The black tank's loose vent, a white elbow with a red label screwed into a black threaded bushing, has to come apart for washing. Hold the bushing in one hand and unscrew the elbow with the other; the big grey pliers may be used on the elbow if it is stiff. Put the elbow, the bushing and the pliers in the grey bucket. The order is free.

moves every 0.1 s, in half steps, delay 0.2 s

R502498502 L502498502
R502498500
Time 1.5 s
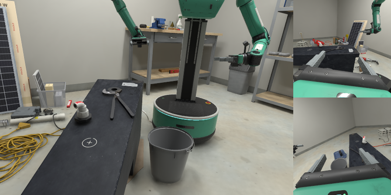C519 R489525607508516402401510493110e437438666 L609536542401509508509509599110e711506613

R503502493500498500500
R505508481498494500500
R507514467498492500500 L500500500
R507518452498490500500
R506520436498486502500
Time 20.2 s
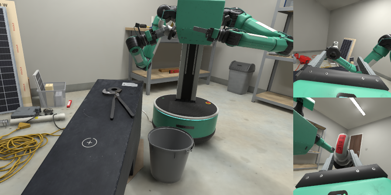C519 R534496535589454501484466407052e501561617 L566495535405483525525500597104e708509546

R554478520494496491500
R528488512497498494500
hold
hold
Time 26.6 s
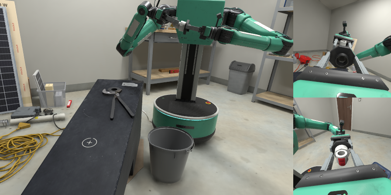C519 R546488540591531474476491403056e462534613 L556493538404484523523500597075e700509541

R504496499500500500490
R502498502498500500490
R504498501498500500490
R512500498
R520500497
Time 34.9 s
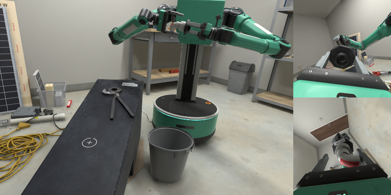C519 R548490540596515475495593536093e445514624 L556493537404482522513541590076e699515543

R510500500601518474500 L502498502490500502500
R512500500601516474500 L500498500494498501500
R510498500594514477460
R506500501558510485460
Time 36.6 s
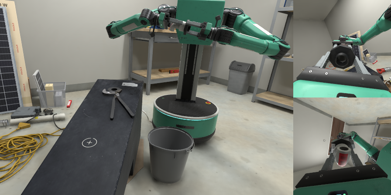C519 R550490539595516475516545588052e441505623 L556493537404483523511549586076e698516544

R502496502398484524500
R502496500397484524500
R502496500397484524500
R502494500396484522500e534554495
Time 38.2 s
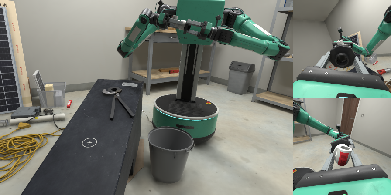C519 R550491539595518474483458411051e463538618 L556492538405481523511550586076e698517544

R505494505398482522500
R503492506396482522500
R505494505396482522500
R505494503398482522500
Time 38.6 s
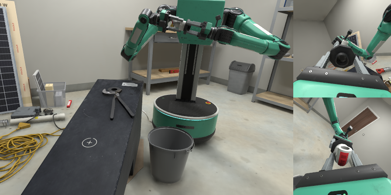C519 R550491539595517475507408462051e470544616 L556493538405482524513550586076e698516543

R505494503398484522500
R503494506404484521500
R503496506437490514500
hold
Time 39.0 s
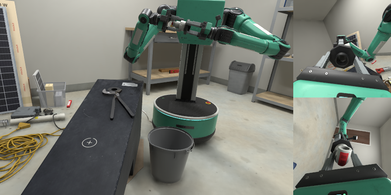C519 R550491539595517475525410535051e476547614 L556493538405483525513550586076e698516543

hold
hold
R500498502500500500500
hold
hold
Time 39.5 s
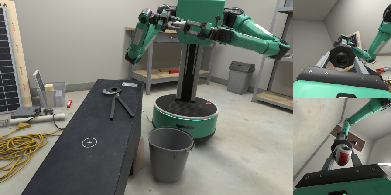C519 R550490539595517474529425559051e478548614 L556493538405483524513550586076e698516543

hold
R500498502500500500500
hold
hold
hold
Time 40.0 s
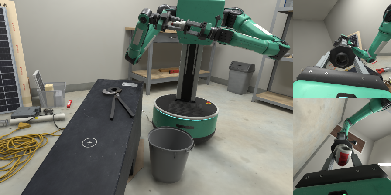C519 R550491538595517475529425560051e478548613 L556493538404482524512549586076e698516543

hold
R501498504500500500540
R501498504500500500540
R500498502500502500532
hold
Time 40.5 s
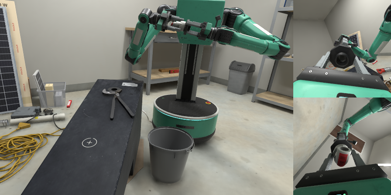C519 R550490539595517475529425560072e478548613 L556493537404483522511549586076e698516544

hold
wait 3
R501498504523504492500 L500496502506502499500
R501496506562510480500 L501496504518504497500
R499496508589516474500 L501498504527506494500
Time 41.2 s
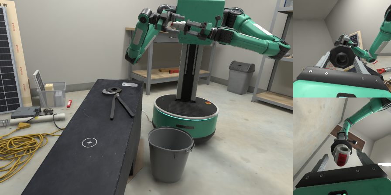C519 R550490539595517474529425560093e478548614 L556493537404483522511549586076e698516544

R497498507599516474500 L503498504531506491500
R493498505601516474500 L503498504531506491500
R492496503601516474500 L503496504529506493500
R496496503601518474500 L501496504529504493500
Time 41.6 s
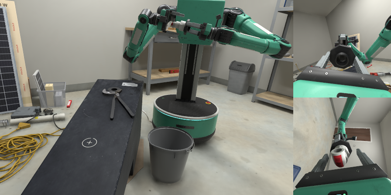C519 R549490540595516474518402507093e473546616 L556493538404483523516533593076e699514543

R498498502601518474500 L501498504529504493500
R500500502601516474500 L503496504529506493500
R500498502601516474500e475476506 L503496504529506493500
R502498502601518474500 L502496502529506491500
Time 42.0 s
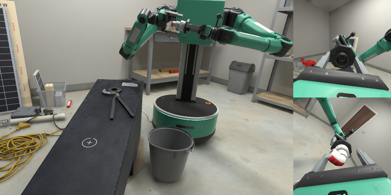C519 R548490540595516474496422437093e466540619 L556493538404483522521511597076e700511542

R502498502601518474500 L501496504531506491500
R500498502601516474500 L501496504531506493500
R500498502601516474500 L501496504529506493500
R500498502601518474500 L502496502529506493500
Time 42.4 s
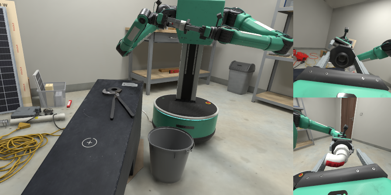C519 R548490540595516474476487404093e459534621 L556493538404484523525488596076e700508540

R500498502601518474500 L502496502529506491500
R500498502601518474500 L503496504529504491500e503478491
R500498502601516474500 L503494504529504493500
R503498504599516474500 L502496502529506493500
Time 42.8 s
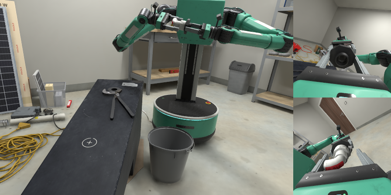C519 R548490540595516475470560426093e452526623 L556492539404484524528466590076e701505539

R502498502599516474500 L502496502529506493500
R500498502601518474500 L502496502529506493500
R500498502602518476500 L502496502529506493500
R500498502602516476500 L502496502529506491500
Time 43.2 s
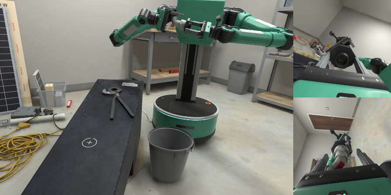C519 R548490540596515475482598490093e446517624 L556492539404484524529445579076e701501538

R502498502601516474500 L500496502529506491500
R504498501601516474500 L500496502529506493500
R508500501601516474500 L502496502529504493500
R510500498601518474500 L502496502523504494500
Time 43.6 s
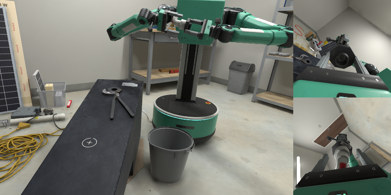C519 R548490540595516475503580560093e442507625 L556492539404485525528428564076e701498537

R512500500602518476500 L502496502
R508498501578512482460 L502496502504500499500
R504498501539506490460 L502498502
R502500502510502496460
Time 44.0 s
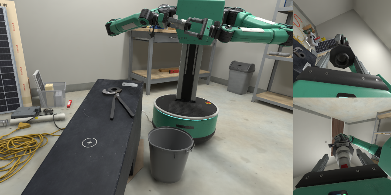C519 R550490539595516474523516596093e439499623 L556491539404485525526418550076e701496536

R502500502500500500460
R500498498498500500490
R500498498498500500490
R500498500498500500490 L501496506
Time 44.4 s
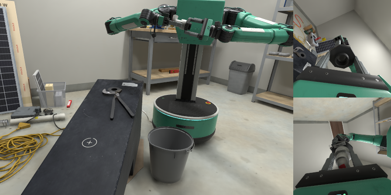C519 R550490540596515475526497597051e439498623 L557491538404485524525417550076e701496536

hold
R502498500477498508500
R502498500438492516500e512528496 L501496506502504502500
R500500500409486524500 L501496506504504499500
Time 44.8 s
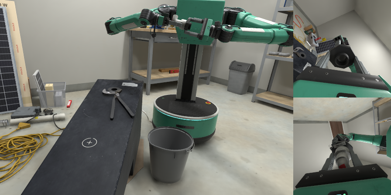C519 R550490540596515475525499597051e439498623 L557491538404485523525417550076e701496536

R500500500397484526500 L501496504504502499500
R502500500395484527500 L501496504504502499500
R502500500395484527500 L502496502504500499500
R502500500395484529500 L500494502504500501500
